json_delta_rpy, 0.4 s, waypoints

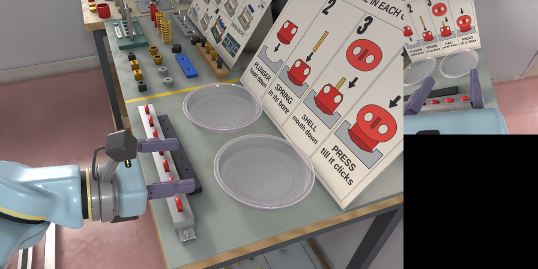R 556 -89 121, 98 0 -20, 0 -100 0, 72. Base. Camera 499 -358 445, 22 72 -66, 95 -31 -2

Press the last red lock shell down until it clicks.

{"done": true}
